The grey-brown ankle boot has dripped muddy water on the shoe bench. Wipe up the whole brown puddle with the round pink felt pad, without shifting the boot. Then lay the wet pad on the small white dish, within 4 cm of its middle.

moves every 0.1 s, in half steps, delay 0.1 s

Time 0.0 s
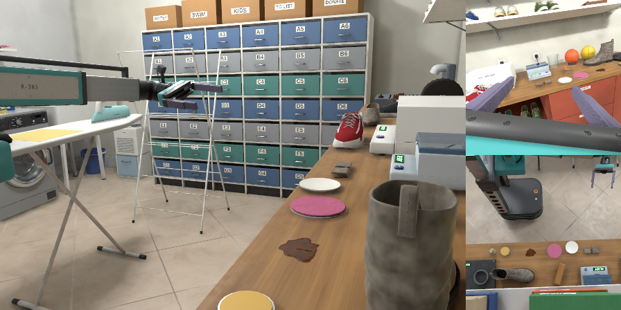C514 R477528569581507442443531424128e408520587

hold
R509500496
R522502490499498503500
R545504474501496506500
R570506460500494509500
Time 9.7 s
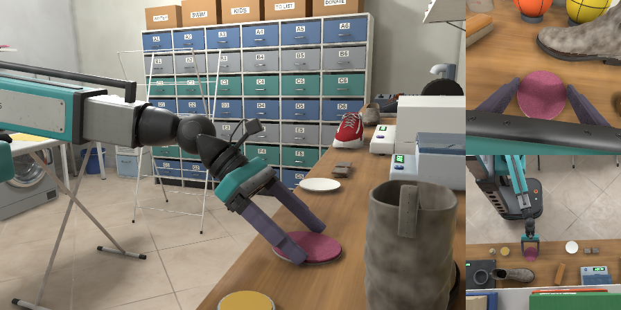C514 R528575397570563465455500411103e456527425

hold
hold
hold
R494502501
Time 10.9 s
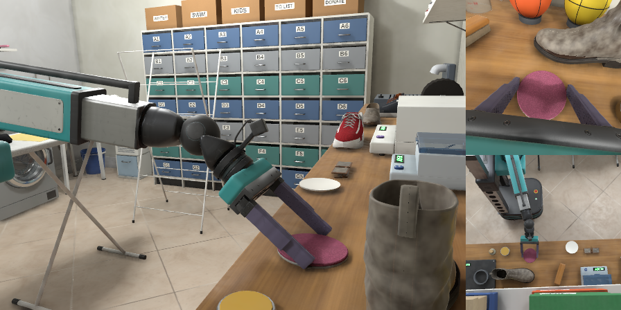C514 R531575396570563465455500411104e458527425

R481504534
R468504517
R463504496
R473504475
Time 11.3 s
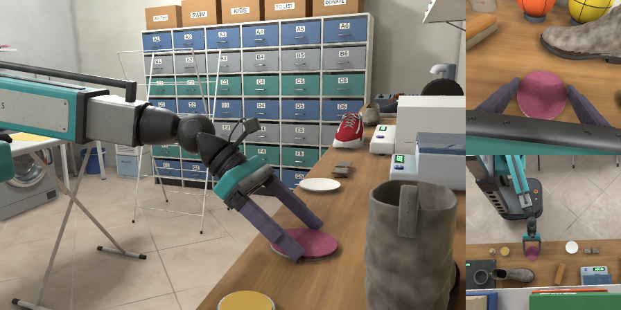C514 R526575399570563465455500411104e453527428

R491504462
R514504464
R532504478
R538506500
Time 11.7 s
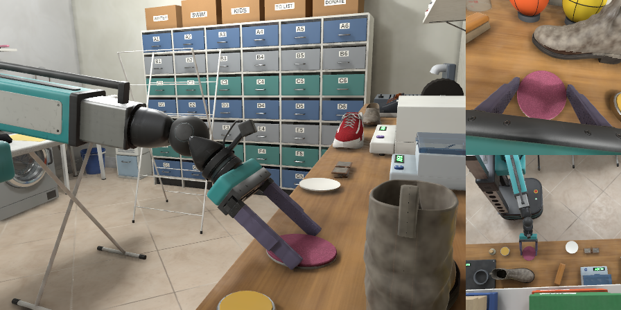C514 R528575393570563465455500410104e455527423

R532506520
R520504533
R507504532
R497504521
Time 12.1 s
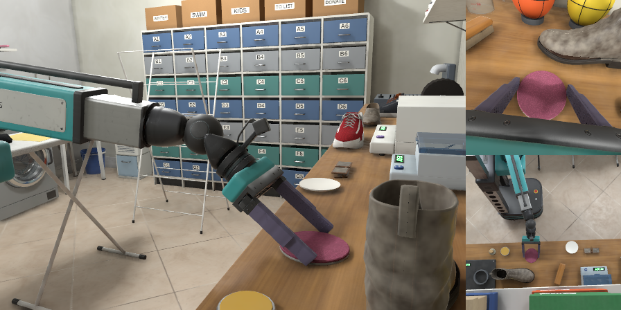C514 R532575398570563465455500411104e459527427

R496504511
hold
hold
R502492504
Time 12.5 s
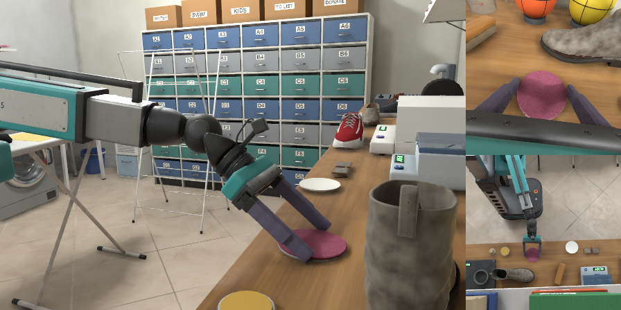C514 R531575399570563465455500411104e458527427

R502480510500498500500
R513466527500494500500
R521460550500492500500
R532466571500490500500
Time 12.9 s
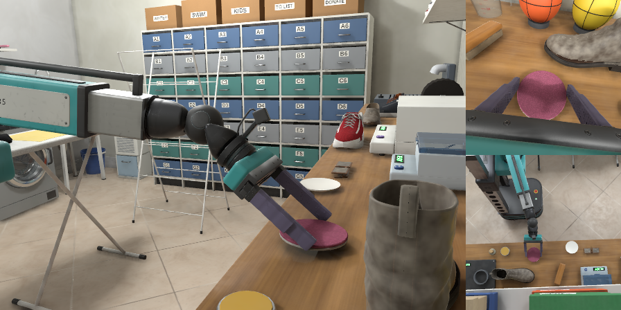C514 R534569405571563467458500409104e460522431

R538478588500486500500
R537490597500484500500
R537494602500484500500
R534496604502484499500
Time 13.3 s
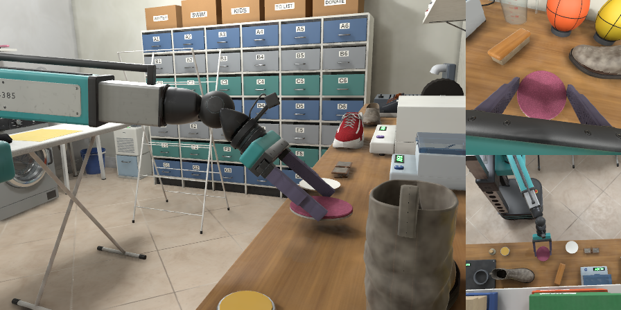C514 R541566424573563474468499405104e465519443

R531496603502484499500
R528498602500484500500
R525500603500484500500
R520502603502484499500
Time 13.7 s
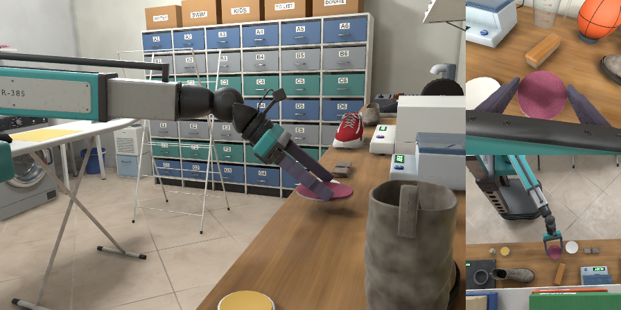C514 R547566446576563483478499402104e469519456

R519504604502486499500
R517506605500486500500
R515510601500486500500
R510518586500486500500
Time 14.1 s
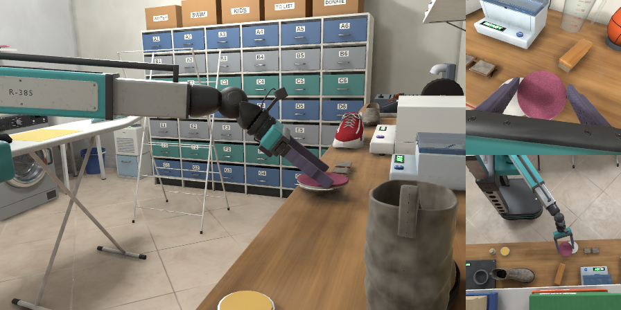C514 R551567468577563490488500401104e472520470

R505526566502490499500
R502526537502494499500
R501522515
hold
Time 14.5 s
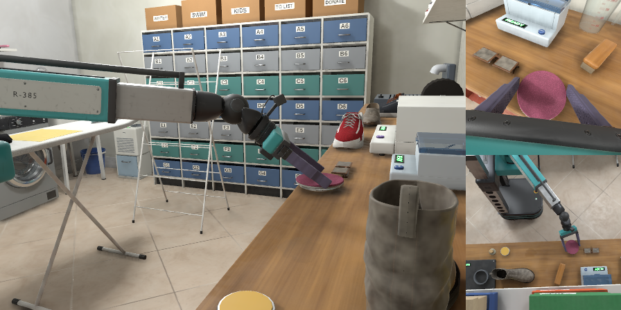C514 R551572477578563495493500400104e473524476

hold
R500504500500500500524
hold
hold
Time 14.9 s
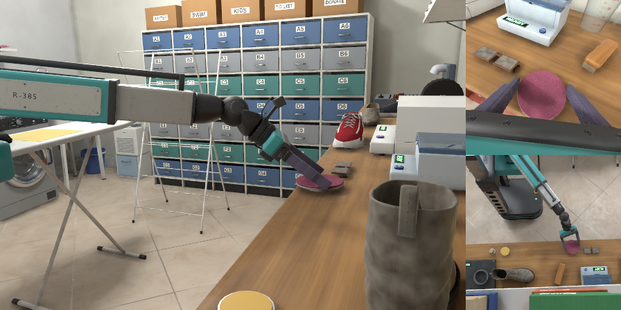C514 R551573477578562495493500400104e473525476

hold
hold
hold
R499496498
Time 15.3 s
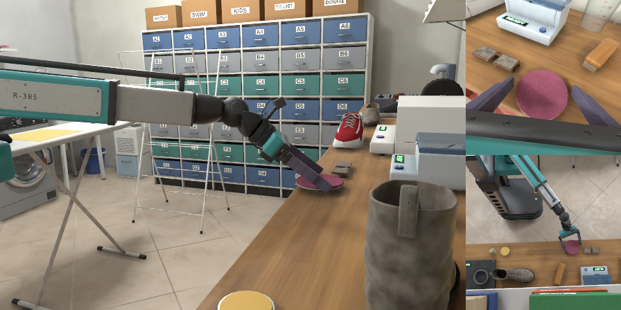C514 R551573477578563495493500400128e473526476

R500490500
R498480501
R494462501
R487444500
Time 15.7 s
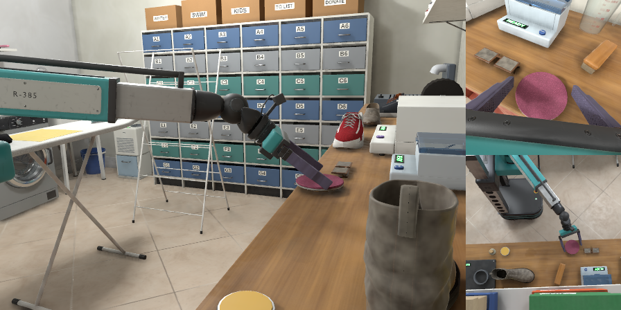C514 R551569477578563495493500400128e472522476

R474430501
R466424503
R462430505
R464444504
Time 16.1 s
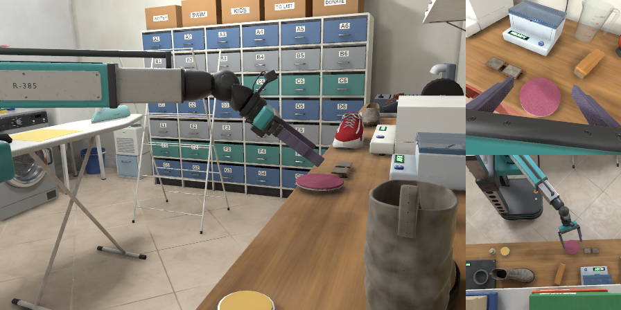C514 R544554478578563495493500400128e465509476

R472462502
R483476501
hold
hold
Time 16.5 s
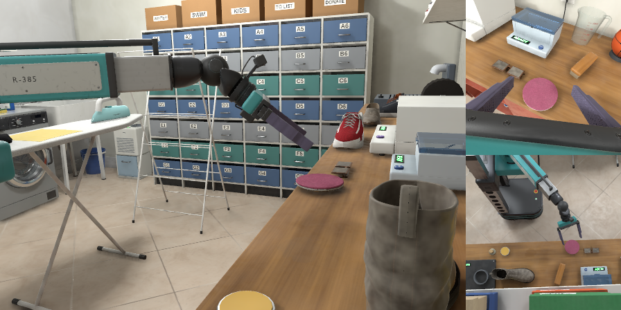C514 R540548478578563495493500400128e461504476

hold
R500500500
hold
hold
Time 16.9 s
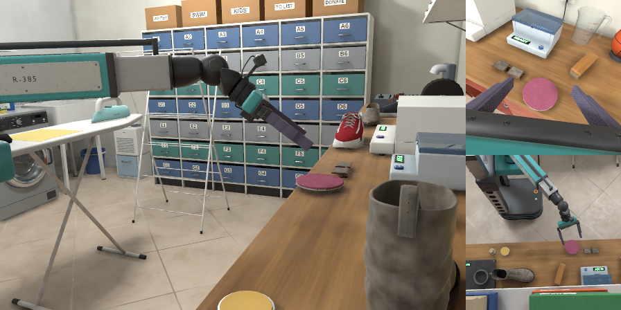C514 R540548478578563495493500400128e461504476

hold
hold
hold
hold
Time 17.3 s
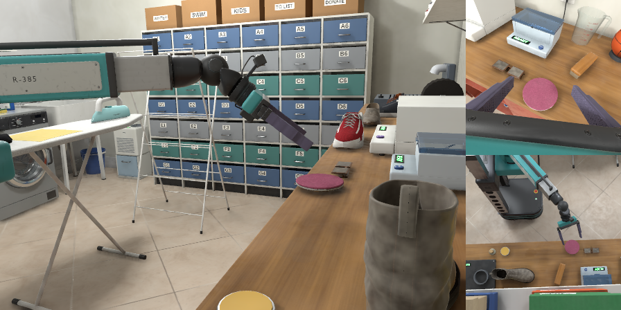C514 R540548478578563495493500400128e461504476

hold
hold
hold
hold
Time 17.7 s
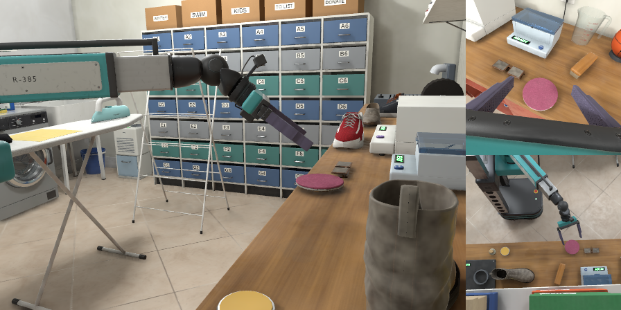C514 R540548478578563495493500400128e461504476

hold
hold
hold
hold
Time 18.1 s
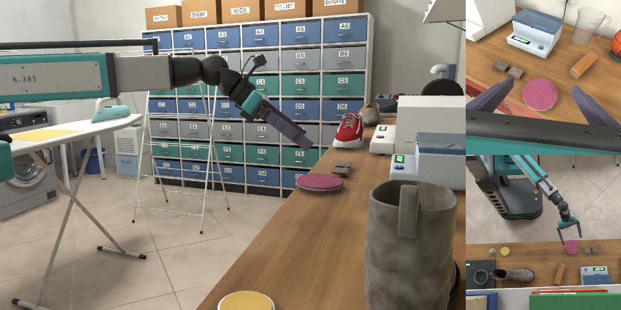C514 R540548478578563495493500400128e461504476

done
